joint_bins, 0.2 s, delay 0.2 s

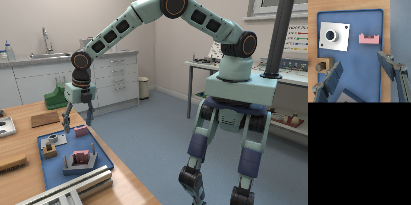R joints 28 60 -22 69 15 41 -132, 522 -475 87, 7 -25 -97, -99 10 -9, 84. Torso joints 370. Camera 915 176 447, -77 -53 -36, -56 83 -2

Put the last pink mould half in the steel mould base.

146 147 131 87 134 164 140 155 128
